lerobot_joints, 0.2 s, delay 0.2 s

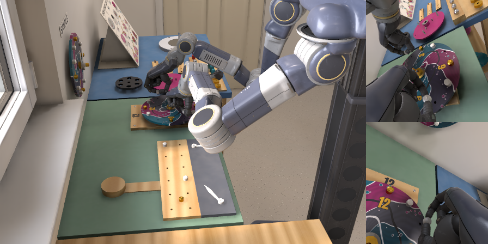R joints 26 18 -16 97 4 -77 2, 525 -290 45, 0 0 -100, 98 -18 0, 3, tips 18 34 106, 19 58 108, 7 45 63, -10 42 56, -22 41 51. L joints 9 57 -88 87 45 -55 21, 418 -136 47, 0 0 -100, -49 87 0, 3, tips 18 -34 106, 18 -58 107, 7 -45 62, -10 -43 56, -22 -41 51. Torso joints 596. Base. Camera 358 1080 760, 4 -85 -52, -100 -5 -1
{"right_j1.pos": 26.2, "right_j2.pos": 17.9, "right_j3.pos": -16.3, "right_j4.pos": 96.6, "right_j5.pos": 4.3, "right_j6.pos": -76.6, "right_j7.pos": 1.7, "right_grip.pos": 3, "right_thumb_x.pos": 17.7, "right_thumb_y.pos": 33.9, "right_thumb_z.pos": 105.8, "right_index_x.pos": 18.7, "right_index_y.pos": 58.3, "right_index_z.pos": 107.6, "right_middle_x.pos": 6.5, "right_middle_y.pos": 45.4, "right_middle_z.pos": 63.0, "right_ring_x.pos": -9.6, "right_ring_y.pos": 42.4, "right_ring_z.pos": 56.0, "right_little_x.pos": -21.8, "right_little_y.pos": 41.4, "right_little_z.pos": 50.9, "left_j1.pos": 8.7, "left_j2.pos": 57.4, "left_j3.pos": -88.0, "left_j4.pos": 87.1, "left_j5.pos": 44.9, "left_j6.pos": -54.7, "left_j7.pos": 20.7, "left_grip.pos": 3, "left_thumb_x.pos": 17.6, "left_thumb_y.pos": -34.0, "left_thumb_z.pos": 105.9, "left_index_x.pos": 18.3, "left_index_y.pos": -58.3, "left_index_z.pos": 107.5, "left_middle_x.pos": 6.6, "left_middle_y.pos": -45.3, "left_middle_z.pos": 62.5, "left_ring_x.pos": -10.0, "left_ring_y.pos": -43.2, "left_ring_z.pos": 55.8, "left_little_x.pos": -21.6, "left_little_y.pos": -41.4, "left_little_z.pos": 51.1, "t1.pos": 595.5, "forward.pos": 0.0, "left.pos": 0.0, "turn_left.pos": 0.0}

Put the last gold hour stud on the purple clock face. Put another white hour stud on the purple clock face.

{"right_j1.pos": 26.2, "right_j2.pos": 17.2, "right_j3.pos": -16.3, "right_j4.pos": 95.3, "right_j5.pos": 4.2, "right_j6.pos": -74.7, "right_j7.pos": 1.4, "right_grip.pos": 1, "right_thumb_x.pos": 18.0, "right_thumb_y.pos": 38.5, "right_thumb_z.pos": 103.5, "right_index_x.pos": 19.6, "right_index_y.pos": 52.7, "right_index_z.pos": 104.5, "right_middle_x.pos": 6.5, "right_middle_y.pos": 44.6, "right_middle_z.pos": 63.7, "right_ring_x.pos": -9.7, "right_ring_y.pos": 42.6, "right_ring_z.pos": 55.9, "right_little_x.pos": -21.5, "right_little_y.pos": 41.4, "right_little_z.pos": 50.9, "left_j1.pos": 8.8, "left_j2.pos": 56.1, "left_j3.pos": -88.7, "left_j4.pos": 85.9, "left_j5.pos": 44.0, "left_j6.pos": -53.4, "left_j7.pos": 20.3, "left_grip.pos": 0, "left_thumb_x.pos": 18.7, "left_thumb_y.pos": -38.8, "left_thumb_z.pos": 104.2, "left_index_x.pos": 18.8, "left_index_y.pos": -52.7, "left_index_z.pos": 105.0, "left_middle_x.pos": 6.6, "left_middle_y.pos": -44.5, "left_middle_z.pos": 63.0, "left_ring_x.pos": -10.1, "left_ring_y.pos": -43.5, "left_ring_z.pos": 55.6, "left_little_x.pos": -20.9, "left_little_y.pos": -40.6, "left_little_z.pos": 51.9, "t1.pos": 595.5, "forward.pos": -0.1, "left.pos": -0.1, "turn_left.pos": 0.0}
